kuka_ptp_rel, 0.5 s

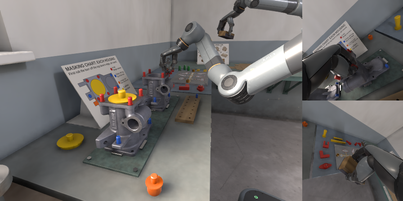R joints 30 105 -9 126 82 -79 62, 516 -360 380, 0 -1 -100, 94 -34 0, 42, tips 16 15 124, 26 73 125, 6 73 124, -15 73 121. L joints 43 13 -29 94 -1 -98 54, 657 93 204, 9 2 -100, -95 -31 -9, 0, tips 17 -39 122, 25 -58 125, 6 -51 123, -14 -43 57. Torso joints 652. Base. Camera 197 835 367, 57 -74 -36, -80 -61 -2

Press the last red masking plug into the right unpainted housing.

R: PTP_REL {A1 -3.45, A2 4.17, A3 2.37, A4 0.61, A5 2.53, A6 3.39, A7 0.34}
R: GRIP(26.8)
L: PTP_REL {A1 1.36, A2 -0.18, A3 0.85, A4 1.15, A5 0.29, A6 -2.28, A7 -0.74}
